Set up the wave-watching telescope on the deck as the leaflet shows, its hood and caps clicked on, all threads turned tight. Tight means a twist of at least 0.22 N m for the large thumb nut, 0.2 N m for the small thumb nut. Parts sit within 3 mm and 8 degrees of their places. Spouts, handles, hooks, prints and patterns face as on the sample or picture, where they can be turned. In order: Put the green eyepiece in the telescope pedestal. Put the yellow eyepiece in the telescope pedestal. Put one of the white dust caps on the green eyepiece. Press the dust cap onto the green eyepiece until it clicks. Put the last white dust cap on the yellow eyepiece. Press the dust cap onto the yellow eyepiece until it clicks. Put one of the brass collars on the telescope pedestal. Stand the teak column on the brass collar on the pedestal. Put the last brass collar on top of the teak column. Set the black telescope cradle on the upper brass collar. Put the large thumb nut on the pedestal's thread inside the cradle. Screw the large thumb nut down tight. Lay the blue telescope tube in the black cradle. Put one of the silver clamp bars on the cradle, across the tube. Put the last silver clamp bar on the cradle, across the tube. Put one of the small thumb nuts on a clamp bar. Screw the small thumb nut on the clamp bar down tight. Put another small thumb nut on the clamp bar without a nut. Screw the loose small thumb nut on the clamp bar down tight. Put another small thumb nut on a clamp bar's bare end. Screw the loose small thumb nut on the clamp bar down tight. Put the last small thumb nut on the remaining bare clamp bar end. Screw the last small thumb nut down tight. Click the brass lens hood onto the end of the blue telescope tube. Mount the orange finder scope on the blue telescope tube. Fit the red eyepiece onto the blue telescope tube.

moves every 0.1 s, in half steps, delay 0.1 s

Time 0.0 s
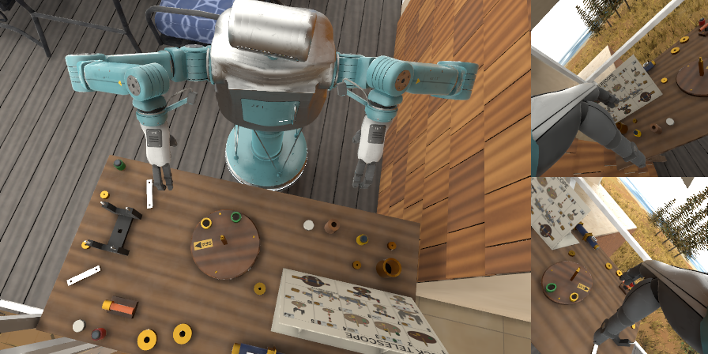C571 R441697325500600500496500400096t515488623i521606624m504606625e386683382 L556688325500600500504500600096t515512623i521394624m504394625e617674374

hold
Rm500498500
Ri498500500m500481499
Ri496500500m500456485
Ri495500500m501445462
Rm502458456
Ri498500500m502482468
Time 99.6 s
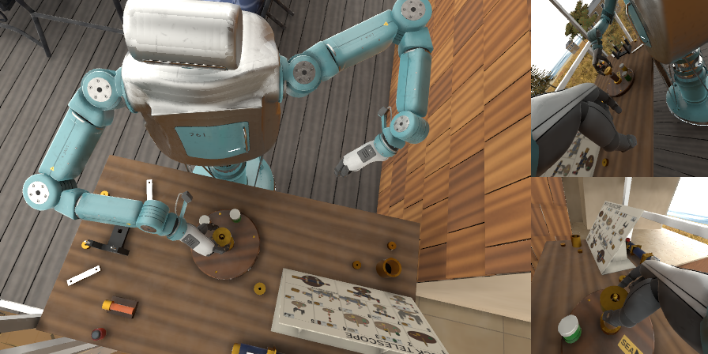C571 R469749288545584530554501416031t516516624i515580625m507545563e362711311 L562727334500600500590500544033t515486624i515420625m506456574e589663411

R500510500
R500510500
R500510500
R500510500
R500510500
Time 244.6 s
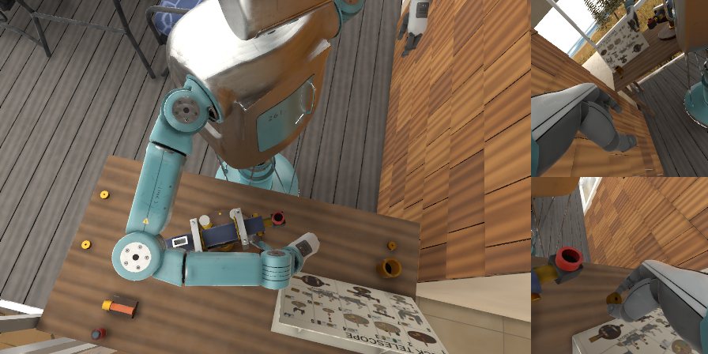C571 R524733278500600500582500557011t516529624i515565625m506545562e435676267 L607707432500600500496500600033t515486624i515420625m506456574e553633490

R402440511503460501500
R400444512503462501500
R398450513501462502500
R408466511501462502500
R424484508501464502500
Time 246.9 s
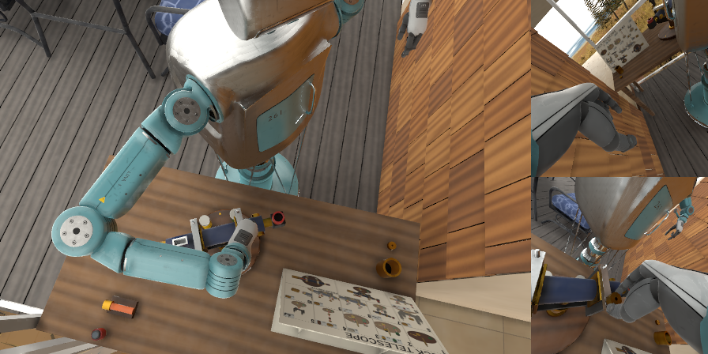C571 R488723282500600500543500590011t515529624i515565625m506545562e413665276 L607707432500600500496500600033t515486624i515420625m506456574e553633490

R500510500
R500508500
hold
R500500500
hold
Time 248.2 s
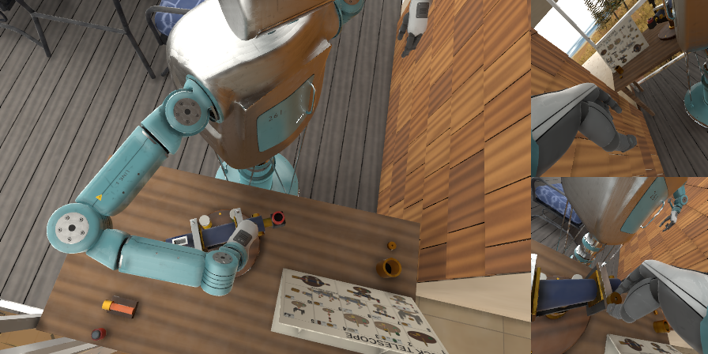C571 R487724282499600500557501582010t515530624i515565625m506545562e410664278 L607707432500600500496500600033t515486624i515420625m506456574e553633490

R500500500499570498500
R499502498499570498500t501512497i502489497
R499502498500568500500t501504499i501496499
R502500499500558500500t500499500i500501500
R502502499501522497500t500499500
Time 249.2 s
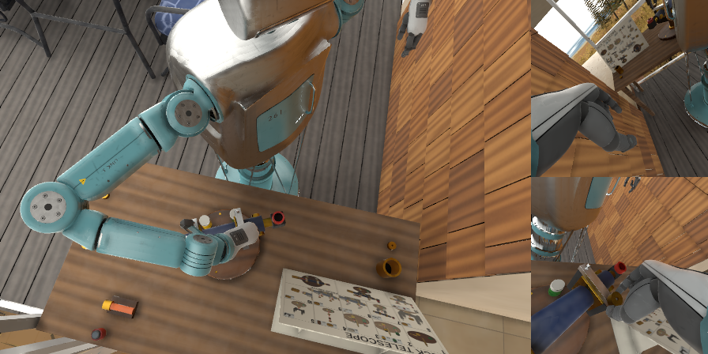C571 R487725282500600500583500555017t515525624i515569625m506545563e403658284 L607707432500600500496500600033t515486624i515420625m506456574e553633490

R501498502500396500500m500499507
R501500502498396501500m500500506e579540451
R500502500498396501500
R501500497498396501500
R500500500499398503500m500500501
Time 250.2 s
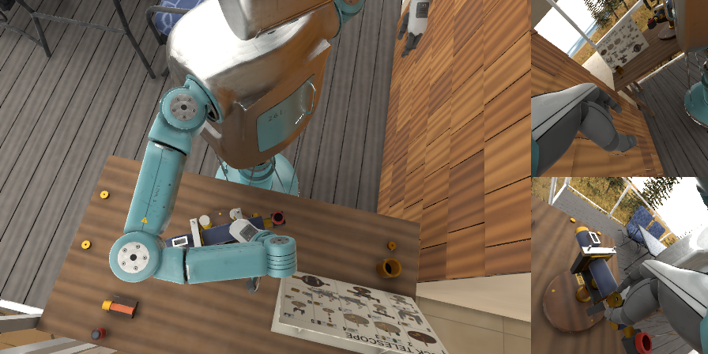C571 R488725282500600500424500565022t514521624i515572625m506543574e440670265 L607707432500600500496500600033t515486624i515420625m506456574e553633490

R500500500500398500500t501505500i500493500e554432489
R501500502500400500500i500490500e552424494
R500500500500414500500t500504500i500496500e539434500
R500500500500438500500t500504500i500501500e522456501
R500500500500486500500
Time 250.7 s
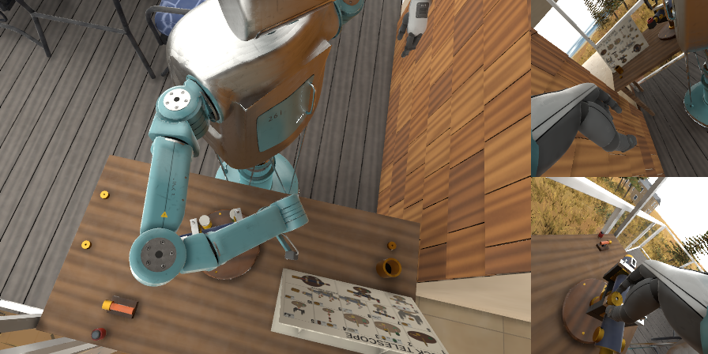C571 R488725282500600500401500483014t515526624i515567626m506543574e453653262 L607707432500600500496500600033t515486624i515420625m506456574e553633490

R498502501501536502500t500504500
R499498498500578500500t500504499i501494499
R499500498500602500500t501510497i502487497m500500497
R498500501500614500500t502516495i502482495e455508503
R500500500500616500500i502485495m500500497
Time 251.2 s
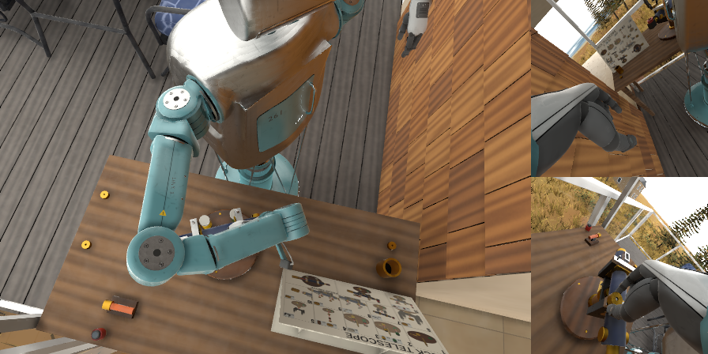C571 R488725282500600500402500518011t514529624i516566625m506543573e450653262 L607707432500600500496500600033t515486624i515420625m506456574e553634490

R500500500500614500500t503516495i502485495m500500497
R500500500502614499500m500500497
R500500500502614499500m500500497
R500500500500614500500m500500497
R500500500500614500500e410508538
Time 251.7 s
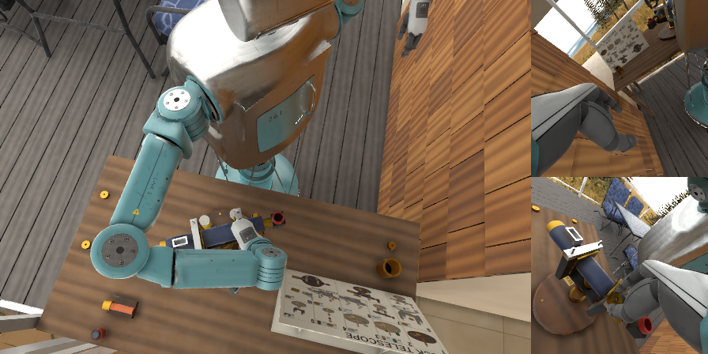C571 R487725282500600500465500594010t515530624i516565625m507543568e433656266 L607707432500600500496500600033t515486624i515420625m506456574e553634490

R500500500500614500500m500500497
R500500500500614500500
R500500500500614500500
R500500500500614500500m500501498
R500500500500610500500t501512497i501488497m500501499e424516574
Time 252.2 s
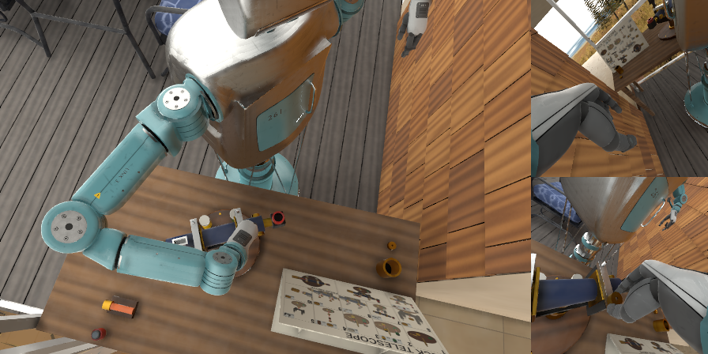C571 R487725282500600500561500579010t515530624i516565625m507543565e409659278 L607707432500600500496500600033t515486624i515420625m506456574e553633490

R500498500500594500500t500504499i500496499
R502498499501570497500t500499500i500501500m500499501
R502500499501540497500t500499500
Rt500498500i500502500
Ri500502500
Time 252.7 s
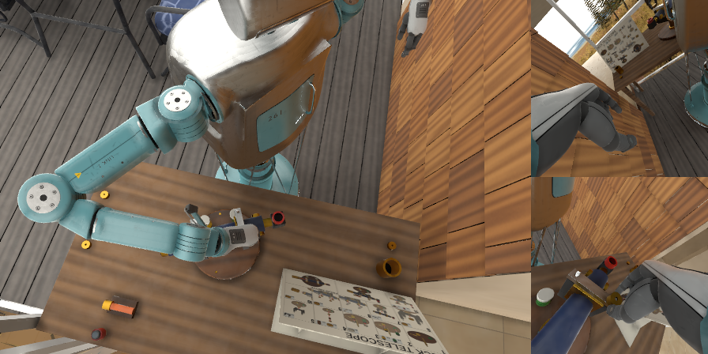C571 R487725282501600500598499519013t514527624i516566625m507543564e396661291 L607707432500600500496500600033t515486624i515420625m506456574e553633490

Rt501495500i500505500m500500502
Rt501494500m500500505
Rm500500506
Rt500498500i499502500m500500506
R500500500500492500500m500500505
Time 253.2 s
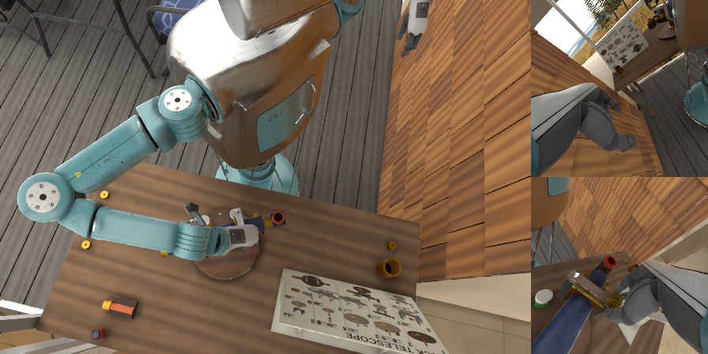C571 R488725282501600500598499518021t515521624i516571625m507543569e396661292 L607707432500600500496500600033t515486624i515420625m506456574e553633490

R500500500500478500500
R500500500501452502500
R500500500501424502500
R502500499500404500500
R502500499499398498500
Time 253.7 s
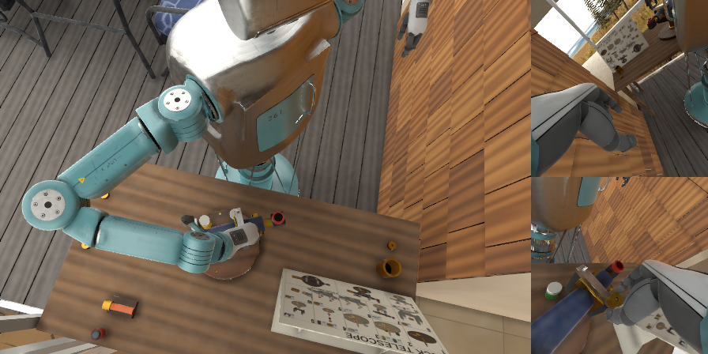C571 R487725282500600500588500548022t515521624i515573625m507543574e401661286 L607707432500600500496500600033t515486624i515420625m506456574e553633490

R500500500499396498500e581484435
R500500500500396500500
R500500500498396501500
R500502500498398501500e591490455
R502500499500398500500
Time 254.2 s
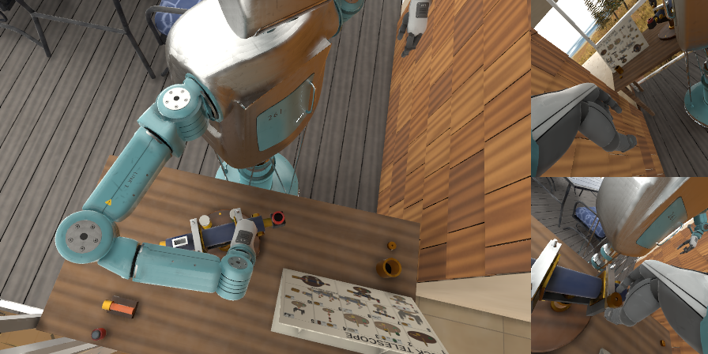C571 R487725282500600500515500599022t515521624i515573625m507543574e421658271 L607707432500600500496500600033t515486624i515420625m506456574e553633490

R502498499500398500500
R500500500500398500500e575486477
R500500500500398500500
R500500500500396500500
R500500500500396500500
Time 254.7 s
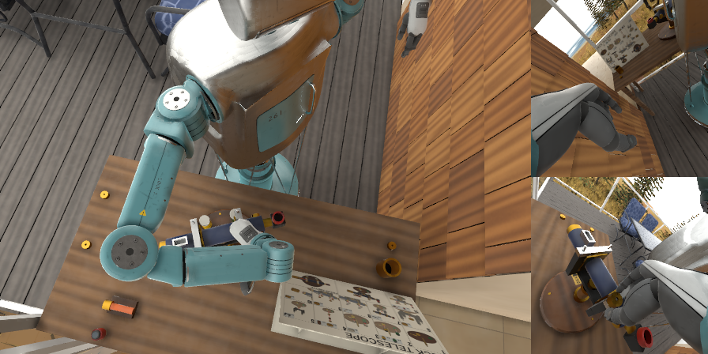C571 R487725282500600501431500572022t515521624i515573625m507543574e442655264 L607707432500600500496500600033t515486624i515420625m506456574e553634490

R500500500498398501500t500505500i500495500e546492495
R500500500499398498500t500510500i500490500
R501500502500408500500t501504500i501497500e528486498
R501500502500424500500t500499500i500499500
R500500500t500502499i501496499
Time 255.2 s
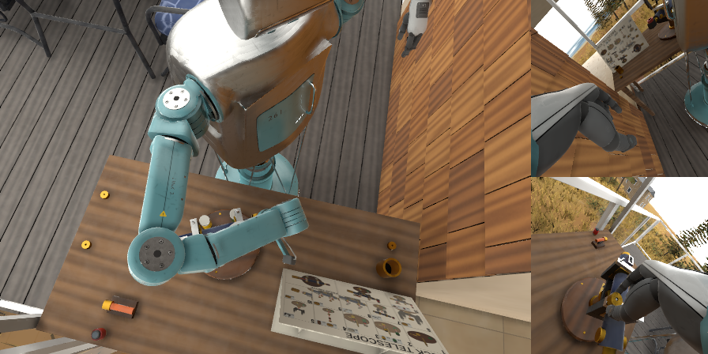C571 R487725282500600500400500490013t515527624i515567625m507543574e452653262 L607707432500600500496500600033t515486624i515420625m506456574e553633490

R500500500500512500500t500509498i501489498m500500498
R499500498500560500500t501516496i502484495m500500497
R500500500500592500500t501515496i502484495m500500497
R500500500500608500500t502515496m500500497e466506502
R500500500500614500500t503515496m500500497
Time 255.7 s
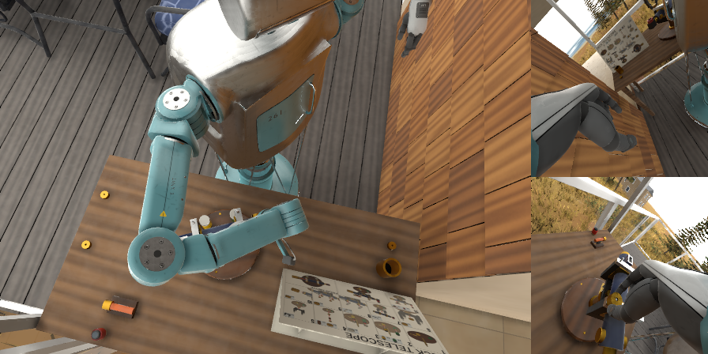C571 R487725282500600500400500499010t514529624i515565625m507543571e451654262 L607707432500600500496500600033t515486624i515420625m506456574e553633490

R500500500500616500500m500500497
R500500500500616500500m500500497e431510513
R500500500500614500500
R500500500500614500500m500500497
R500500500500614500500
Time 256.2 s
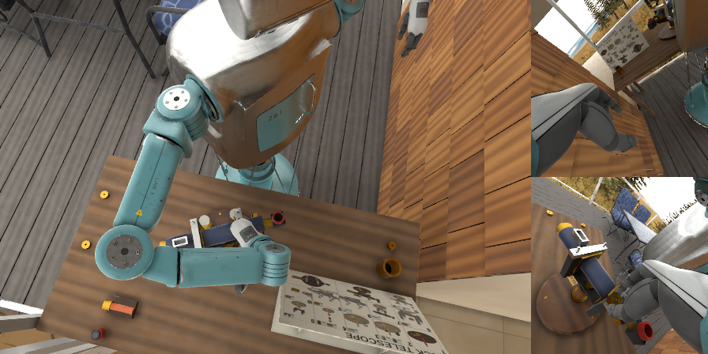C571 R487725282500600500456500590010t515529624i515564625m507543567e436656265 L607707432500600500496500600033t515486624i515420625m506456574e553633490

R500500500500614500500
R500500500500614500500m500501498
R500500500500614500500
R500500500499614498500
R500500500499614498500e418512576
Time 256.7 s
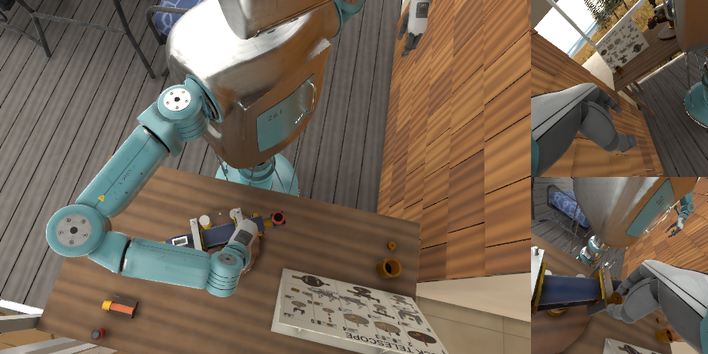C571 R487725282499600500553501585010t515529624i515564625m507544563e412659277 L607707432500600500496500600033t515486624i515420625m506456574e553633490

R500500500502602499500t501507498i501492498
R500500500502582499500t500499500i500499500e454514554
R500500500502554499500i500501500
R500500500499526498500t500499500i500502500
Rt500498500i500502500
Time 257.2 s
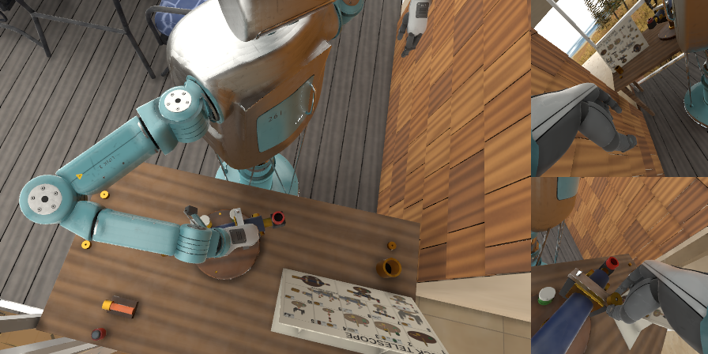C571 R488725282500600500598500521013t515527624i515566625m507544563e397662291 L607707432500600500496500600033t515486624i515420625m506456574e553634490

R500500500t500497500i500502500
Rt501495500i500505500m500499504
Rm500499507
Rm499499508
R500500500501498502500t500498500m499500506
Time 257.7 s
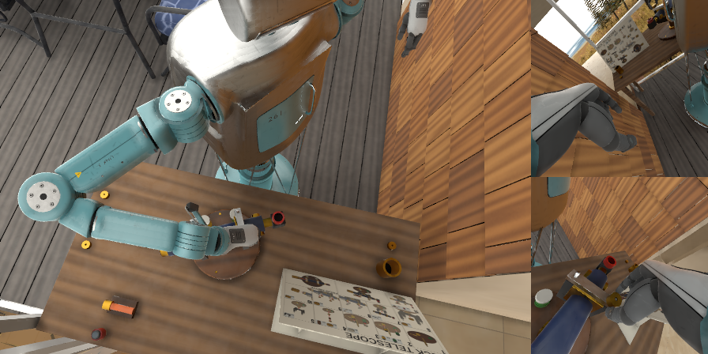C571 R487725282501600500598499518019t515523624i515571625m507543567e396662292 L607707432500600500496500600033t515486624i515420625m506456574e552634490

R500500500501486502500i500501500m500501504
R500502500500466500500m500500502
R500502500500438500500m500500502
R500502500500412500500m500500501
R502500499500400500500e567486430
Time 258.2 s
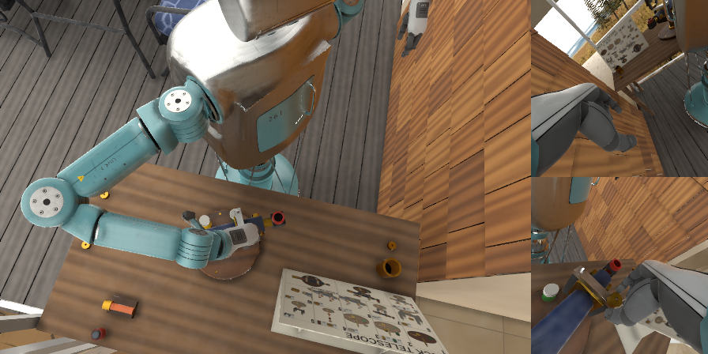C571 R487725282500600500594500534022t515521624i515573625m506543573e399662288 L607707432500600500496500600033t515486624i515420625m506456574e553634490

R502500499500396500500
R502498499500396500500e585480435
R501500502500396500500
R500500500500396500500
R500502500500398500500e585486460
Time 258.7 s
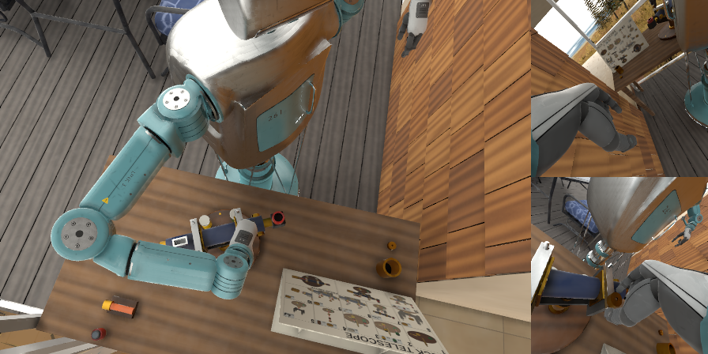C571 R488725282500600500524500597022t515521624i515573625m506543574e419658272 L607707432500600500496500600033t515486624i515420625m506456574e553633490

R500500500500398500500
R500498500498398501500
R500500500500396500500
R500500500500396500500e566492486
R502500499500398500500
